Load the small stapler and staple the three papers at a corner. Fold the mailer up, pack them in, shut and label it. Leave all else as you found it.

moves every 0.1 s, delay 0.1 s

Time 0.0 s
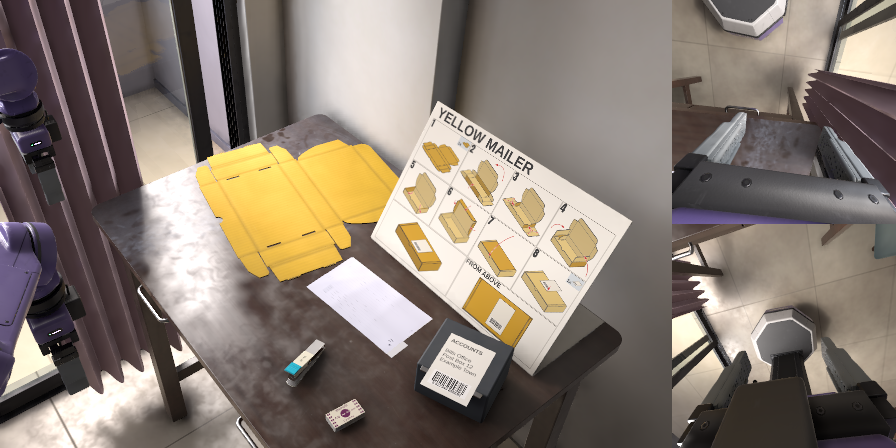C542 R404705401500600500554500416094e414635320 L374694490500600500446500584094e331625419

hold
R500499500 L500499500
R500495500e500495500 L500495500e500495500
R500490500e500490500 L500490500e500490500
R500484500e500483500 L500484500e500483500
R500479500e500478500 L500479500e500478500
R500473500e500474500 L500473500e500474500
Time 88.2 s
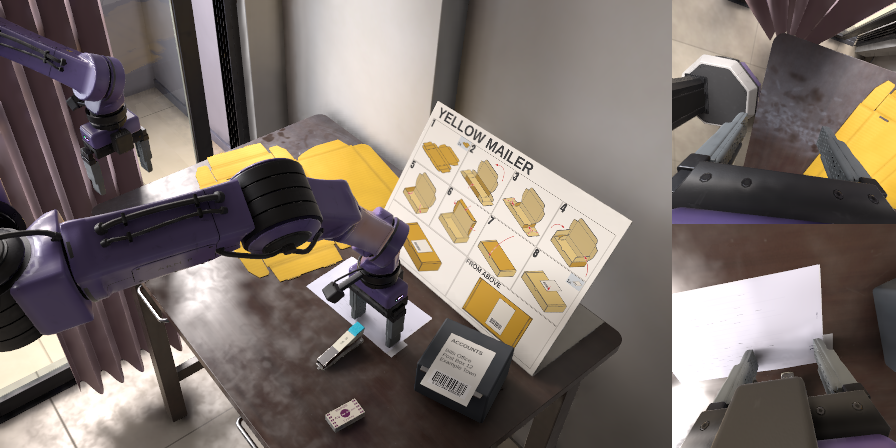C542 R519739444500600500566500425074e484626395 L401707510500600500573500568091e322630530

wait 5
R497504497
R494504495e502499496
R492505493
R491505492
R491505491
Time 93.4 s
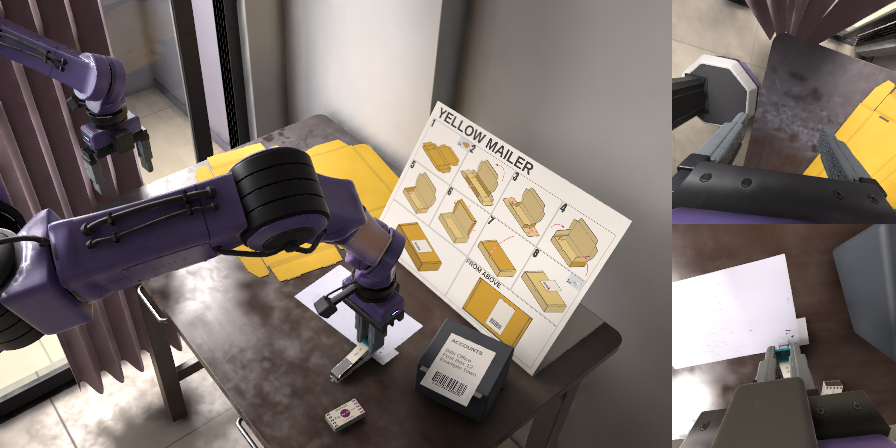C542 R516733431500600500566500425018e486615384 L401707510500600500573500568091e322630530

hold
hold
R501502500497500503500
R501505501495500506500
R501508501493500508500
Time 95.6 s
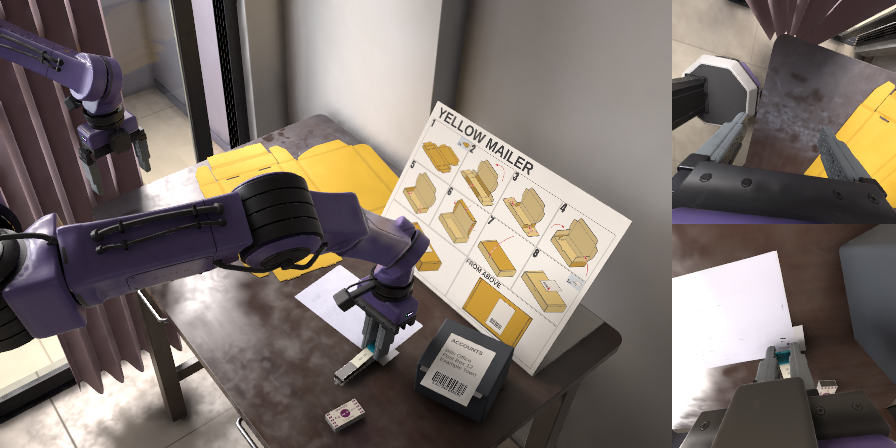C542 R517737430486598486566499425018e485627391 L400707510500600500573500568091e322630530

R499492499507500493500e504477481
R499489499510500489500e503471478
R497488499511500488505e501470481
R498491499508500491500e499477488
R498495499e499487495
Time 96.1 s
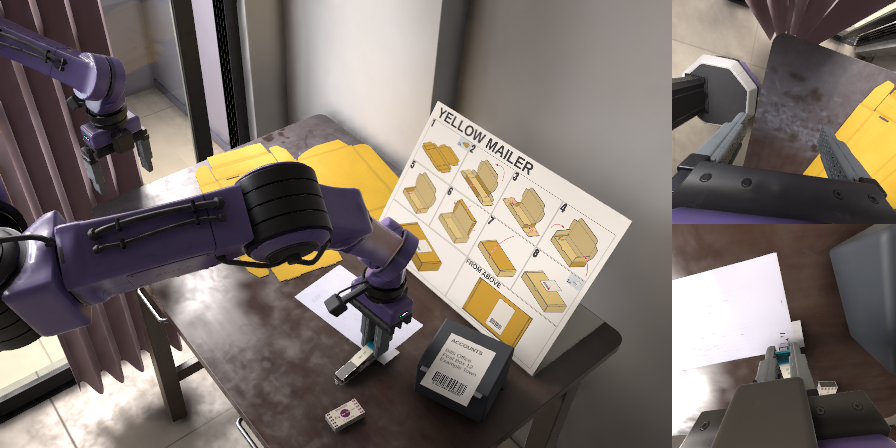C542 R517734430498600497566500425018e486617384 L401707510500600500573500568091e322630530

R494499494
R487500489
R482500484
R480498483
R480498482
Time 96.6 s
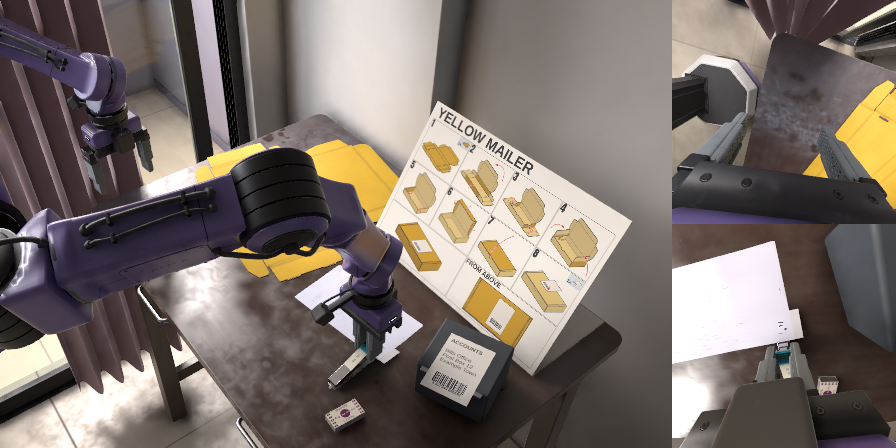C542 R514733427500600500566500425018e486613382 L401707510500600500573500568091e322630530

R481498482
R481498482
R481498483
R486498488
hold
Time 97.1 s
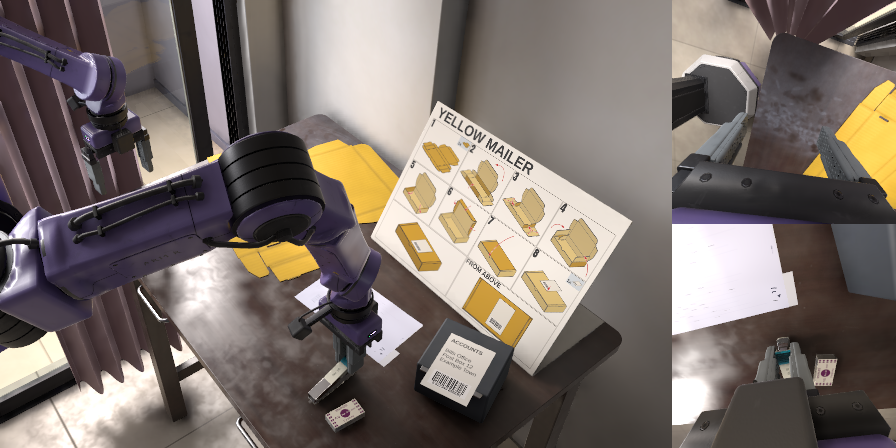C542 R506732420500600500566500425018e484607380 L401707510500600500573500568091e322630530

hold
hold
R500487500500490500500
R499475500500479500500e499489477
R496471500500465500500
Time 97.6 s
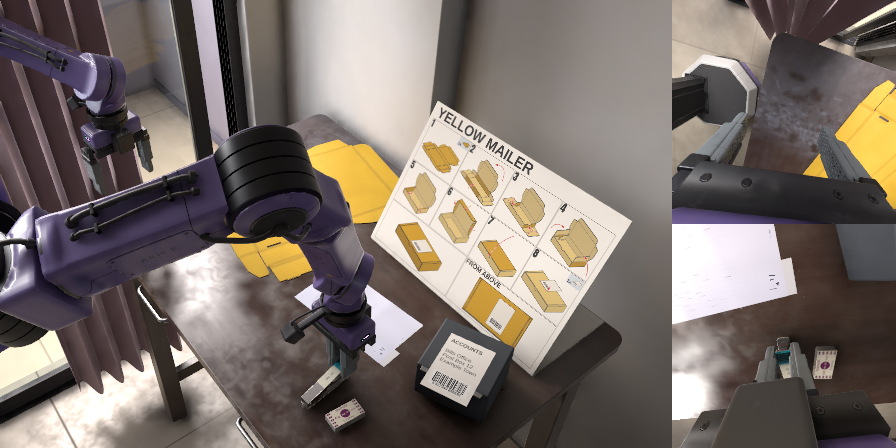C542 R504731418500600499568500426018e484605379 L401707510500600500573500568091e322630530

R494478499500456501500
R492487499500450501500
R491492500500447501500
R489494500500447500500e502506480
R488495500500447500500e502506480
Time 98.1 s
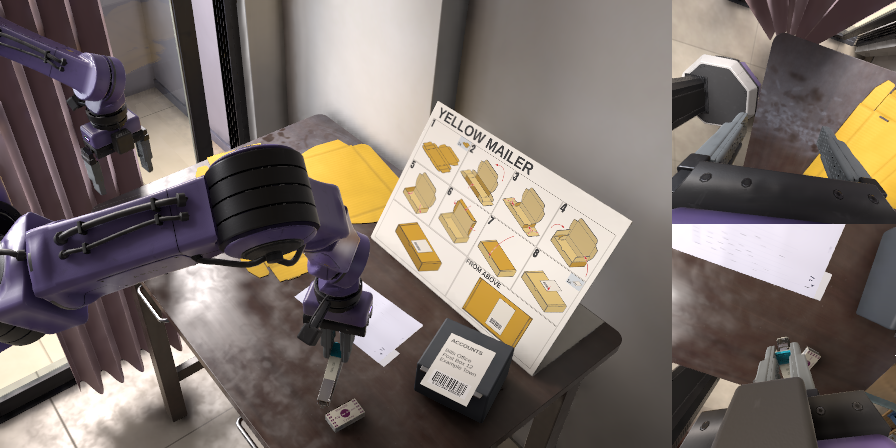C542 R501723418500600500598500479018e484603368 L401707510500600500573500568091e322630530

R486496499500447500500e502508482
R486497499500447500500e502508484
R487499499500447500500e502509486
R487499499500447500500e502509487
R487500500500447500500e502509488
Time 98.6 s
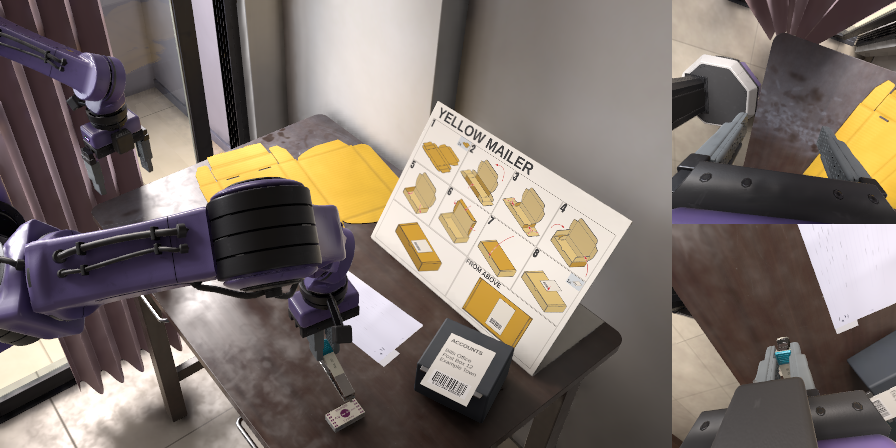C542 R495721418500600500580500559018e485606360 L401707510500600500573500568091e322630530

R486500500500447500500e502510489
R486501500500447500500
R486501499500447500500
R487502499500447500500
R487502499500447500500e501508493
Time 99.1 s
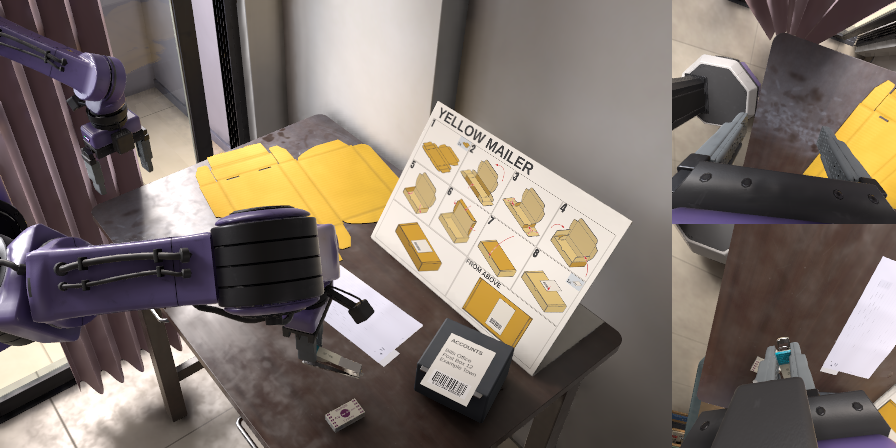C542 R490721418500600500524500597018e485609357 L401707510500600500573500568091e323630530

R487504499500447500500e501509494
R488505500500447500500e502511495
R489507499500447500500
R491509500500449500500
R493516499500458500500
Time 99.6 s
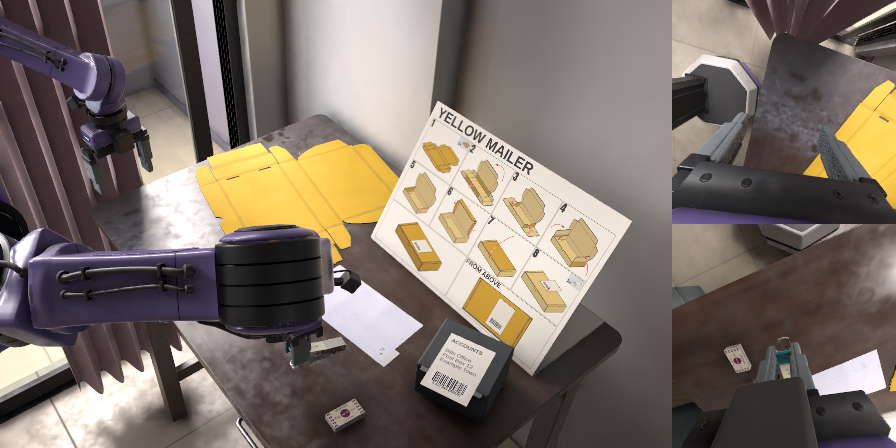C542 R485723418500600499443500582018e486614355 L401707510500600500573500568091e323630530

R495522500501469500500
R498524500501482500500
R499522500
R499515500500497500500
R500508500500499500518
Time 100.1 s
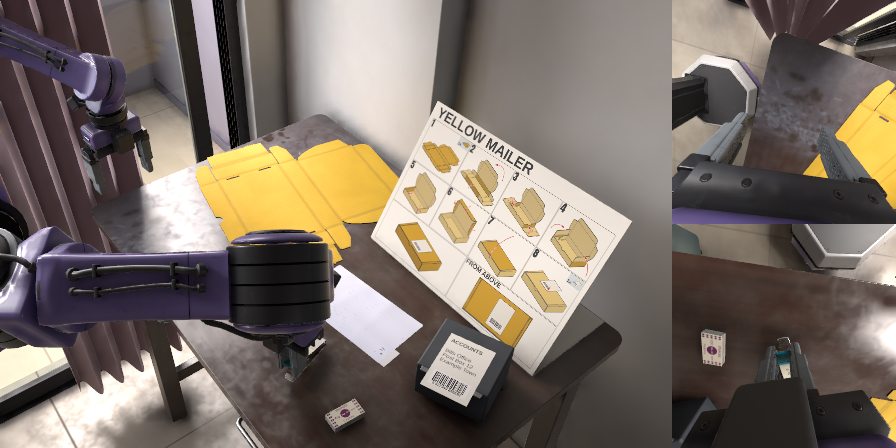C542 R483731418500600500418500557018e487617358 L401707510500600500573500568091e323630530

hold
R500500500
hold
R500496499e499501495
R500480499e497493487
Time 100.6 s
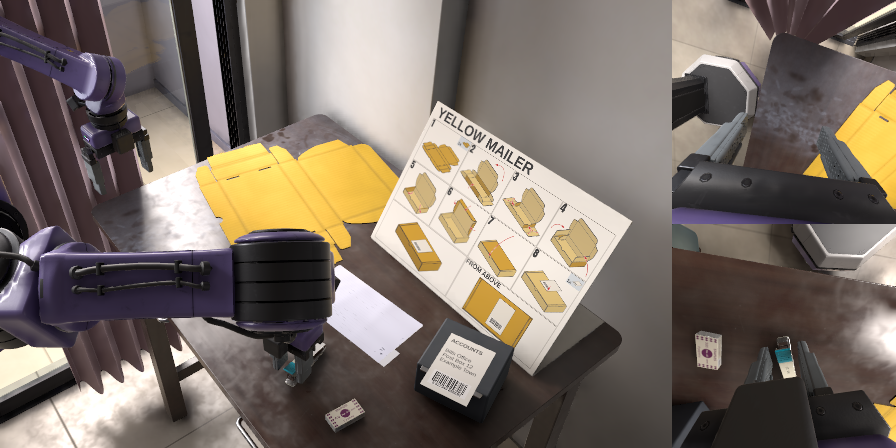C542 R483733418500600500417500556036e488618359 L401707510500600500573500568091e323630530

R500465500e494487480
R500466500
hold
hold
hold
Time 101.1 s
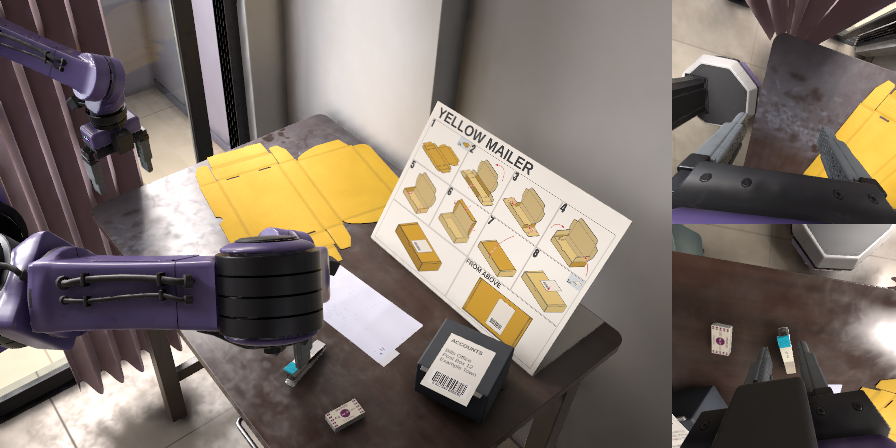C542 R483723417500600500417500556036e486614353 L401707510500600500573500568091e322630530

hold
hold
R500488500500510500500 L499500500500512500500
R500478500500521500500 L499500500500523500500
R500475501500535500500 L499500500500533500500
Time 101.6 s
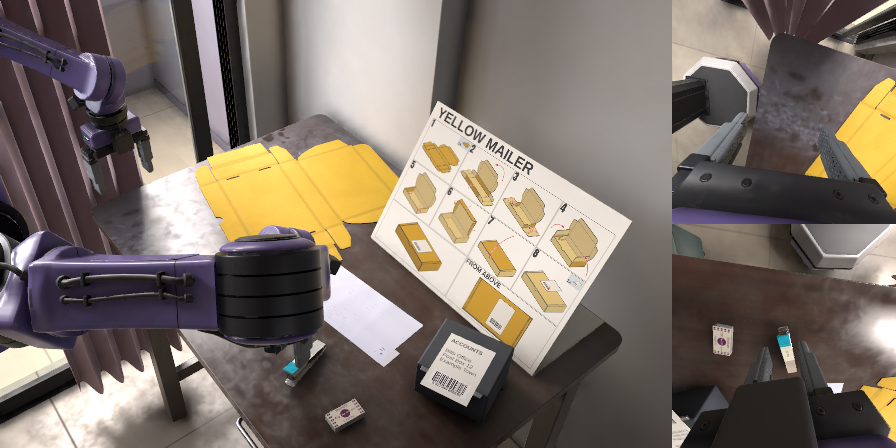C542 R483722418500600500420500561036e486614353 L401707510500600500577500563091e322630530

R499481501500544500500e496487497 L499500499500533500500
R499486501499549500500e497488501 L500500499500524500500
R498488502499551500500 L500500500500513500500
R498489503500551500500
R496490504500552500500
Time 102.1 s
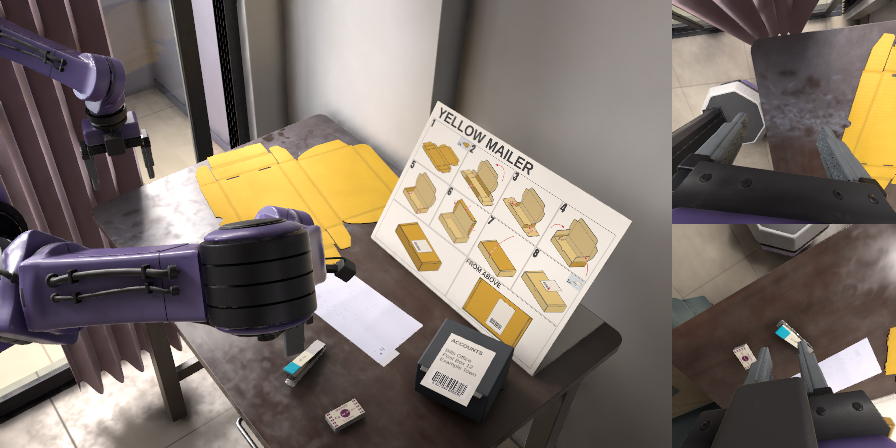C542 R483714418500600500480500598036e483607352 L401707510500600500595500532091e322631530

R496490506500552500500e497485511
R495491507500552500500
R494493508500551500500
R494494508500551500500
R494495509500552500500e494483520
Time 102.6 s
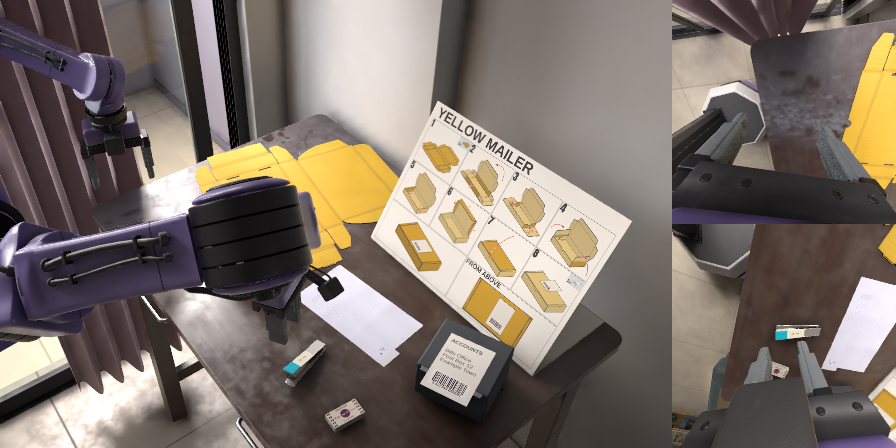C542 R481710421500600500552500585036e482599358 L401707510500600500595500532091e322630530

R493496509500552500500e494484521
R493496510500552500500e493484522
R493497509500552500500e492483524
R493498510500552500500
R493498510500552500500
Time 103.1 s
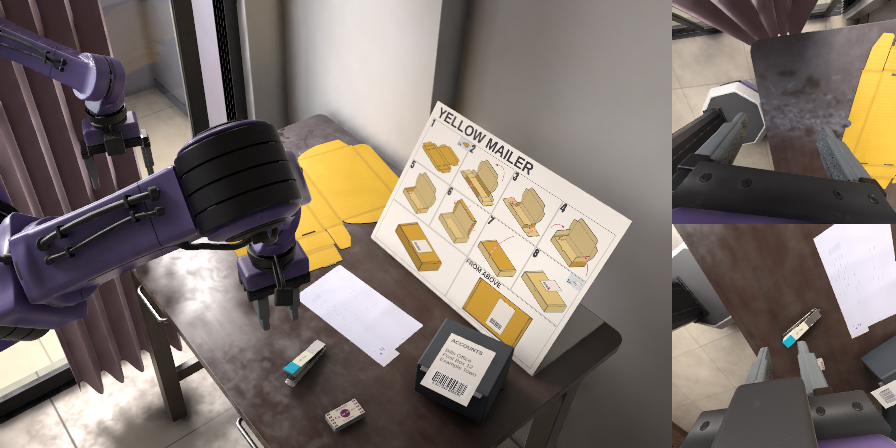C542 R478709425500600499596500527036e479592368 L401707510500600500595500532091e322630530

R493498510500551500500
R493498510501551500500e486484526
R493498509501551500500e485485525
R493498509501552500500e483486526
R493498509500552500500e481486528
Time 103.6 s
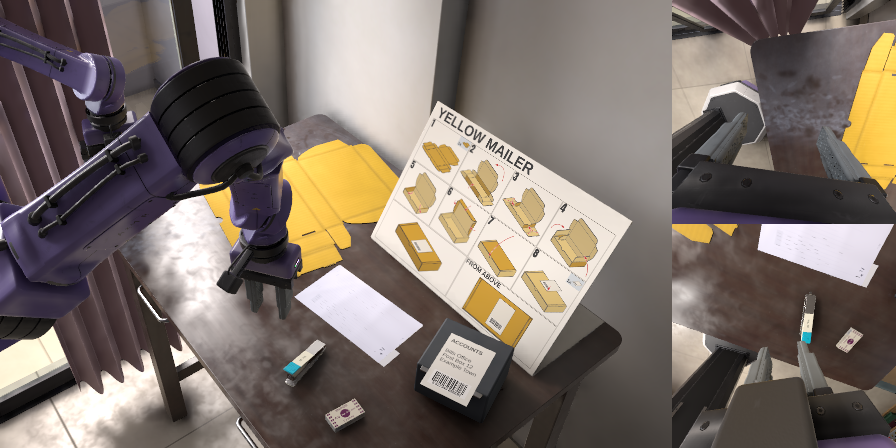C542 R475708429500600500589500454036e473585380 L401707510500600500595500532091e322630530

R493498510500552500500e480487528
R492498510500551500500e480488527 L500500500
R493499509500549500500
R495499507500535500500
hold
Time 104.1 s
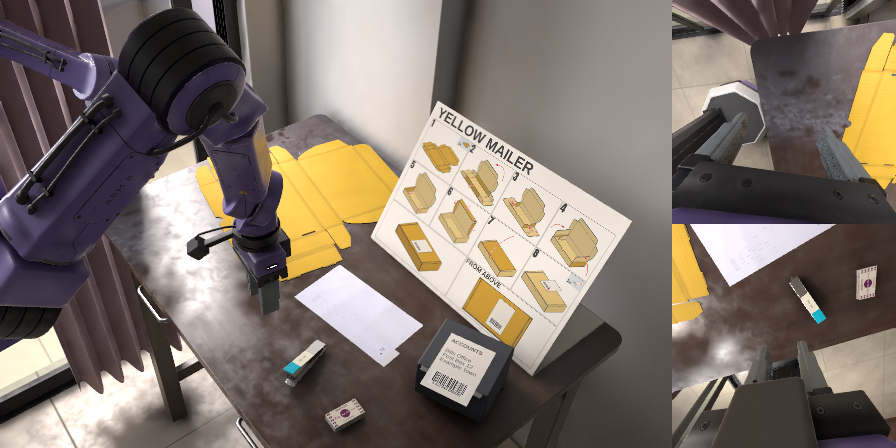C542 R472707433500600499542499409036e466581389 L401707510500600500595500532091e322630530

hold
hold
hold
hold
hold
Re500501500 Le504486500
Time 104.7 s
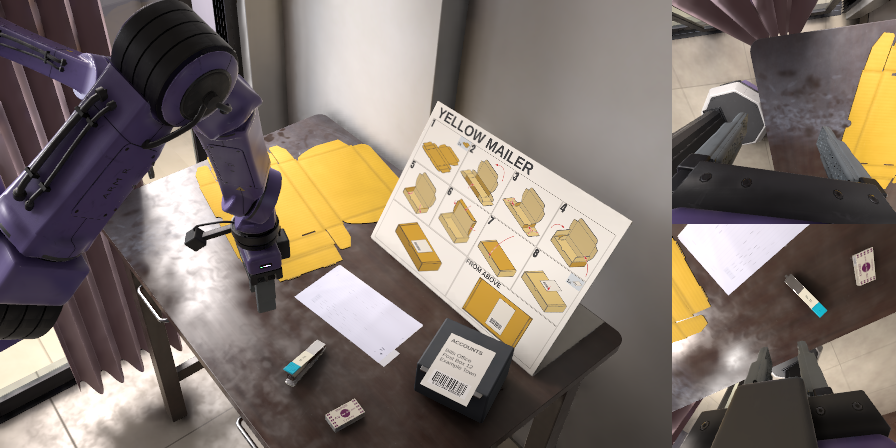C542 R472707433500600499533499405036e464580392 L401707510500600500595500532091e322630530

L500500499e510475500
Le514464499
Le514461498
Le518457495
Le519457493
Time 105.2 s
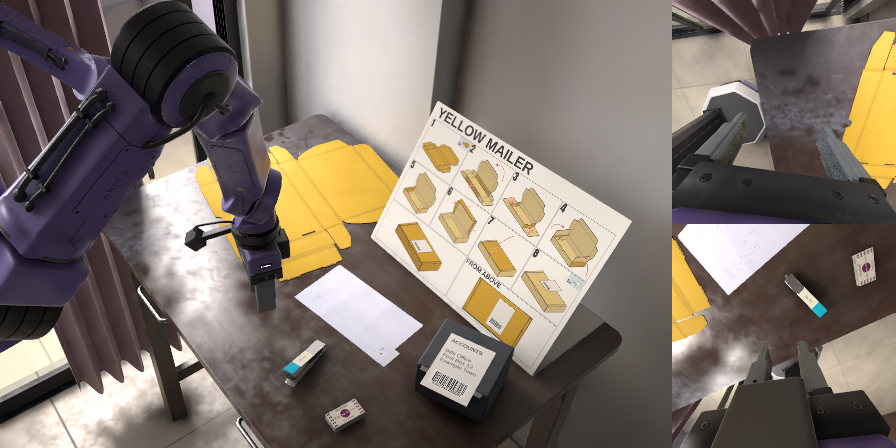C542 R472707433500600499533499406036e464580392 L401708510500600500595500532091e326621530

Le524454489
Le526454486
Le529453482
Le532455478
Le530461478
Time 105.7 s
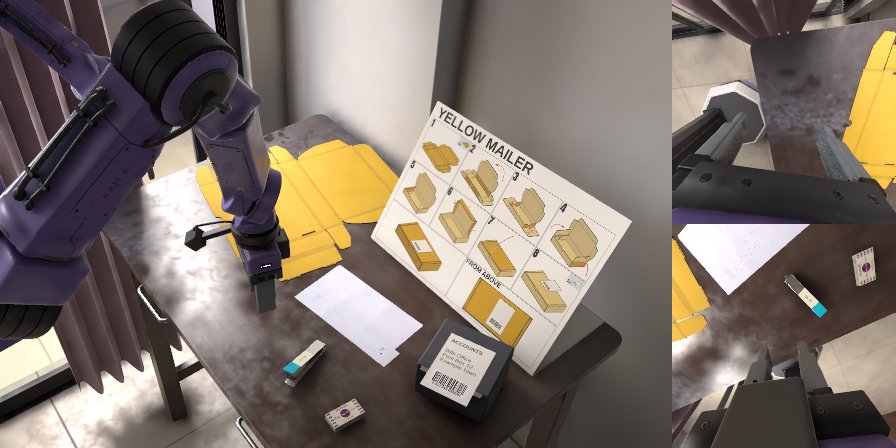C542 R472707433500600499533499406036e464580392 L401708510500600500595500532091e338598524

hold
hold
R500500500
hold
hold
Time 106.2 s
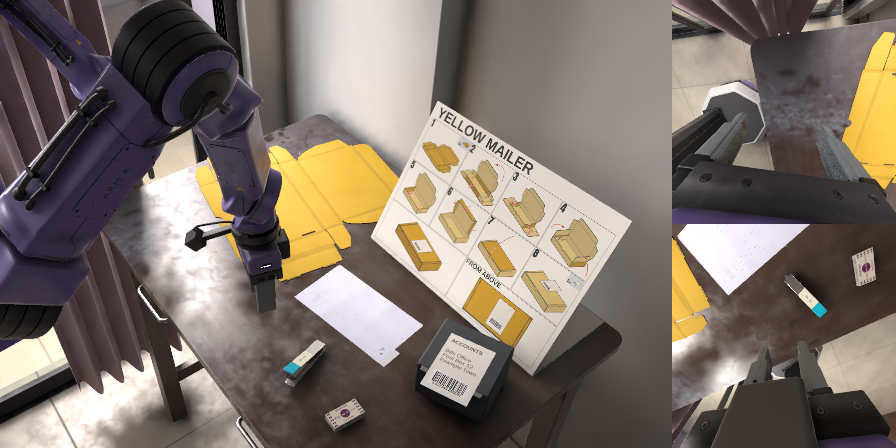C542 R472707433500600499533499406036e464580392 L401707510500600500595500533091e343592520

L500500500
B501500499
B506500490
B515500476
R502501500 B525499459
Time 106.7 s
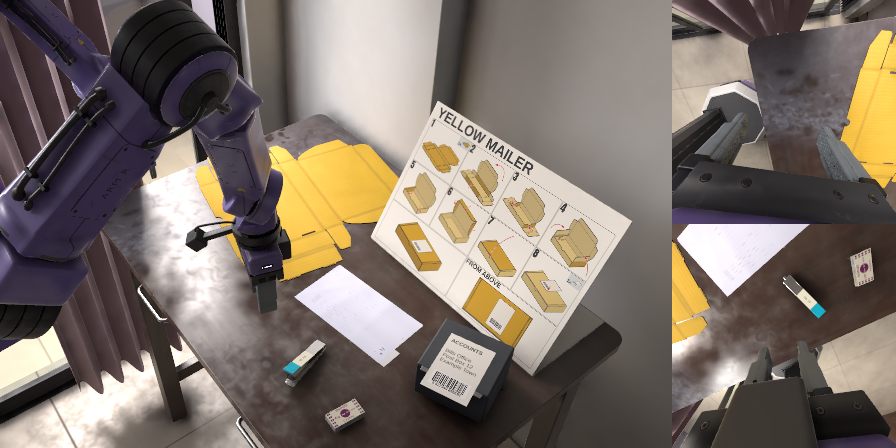C542 R473707432500600499531499405036e464580392 L403707510500600500595500531091e344592521

R504502500500501501500 L504501501 B534498445
B541498434
R502501499 B545497429
L501500499 B546497425
L500500499500501500500 B544497427
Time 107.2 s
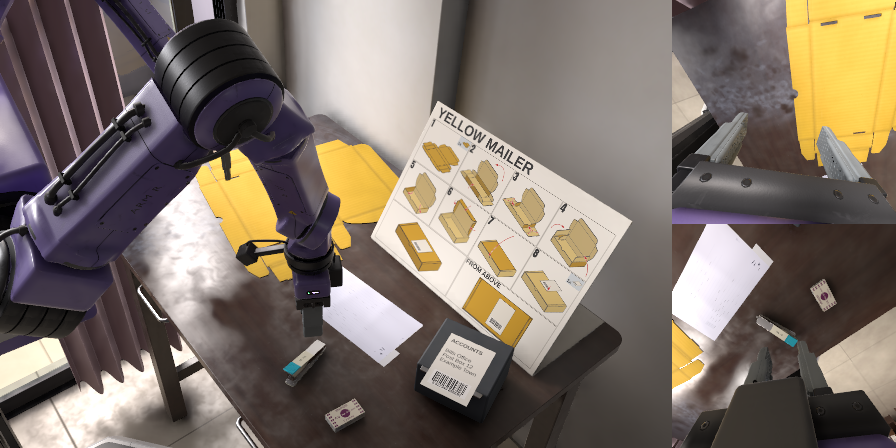C542 R494707419500600499509499400036e475580382 L442708511500600500600500510091e383592533

B541497435
B535498445
B527499458
L498499500 B517499474
hold
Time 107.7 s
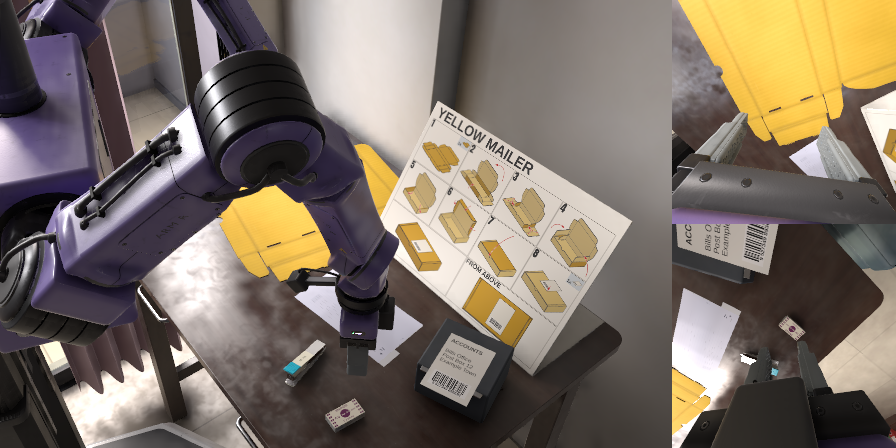C542 R510708403499600500489500401036e483580369 L478708503499600500599501488091e427593537

R497498501 L496498501500499499500 B501500507
B499500523
R499499502500499499500 B500500538
L500501502 B500500550
R501501502 B500500561
